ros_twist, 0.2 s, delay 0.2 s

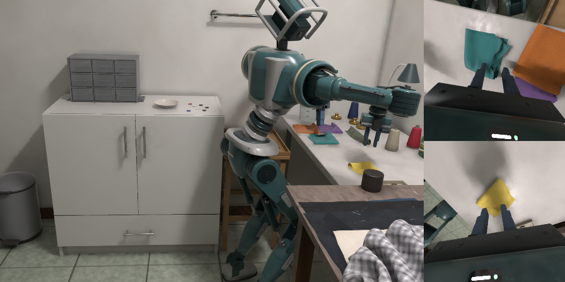R 332 -256 873, -4 2 -100, 83 -56 -5, 28. L 381 139 831, -10 -32 -94, 28 90 -34, 35. Base. Camera -842 -1400 1416, 36 87 -35, 93 -37 4

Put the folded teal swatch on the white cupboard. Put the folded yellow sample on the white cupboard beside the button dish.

right_twist: {linear: {x: -0.007, y: -0.035, z: -0.043}, angular: {x: 0.00, y: 0.00, z: -0.63}}
right_gripper: {position: 0.032}
left_twist: {linear: {x: -0.003, y: -0.012, z: -0.012}, angular: {x: 0.25, y: -0.11, z: 0.00}}
left_gripper: {position: 0.038}
cmd_vel: {linear: {x: 0.000, y: 0.000}, angular: {z: 0.00}}
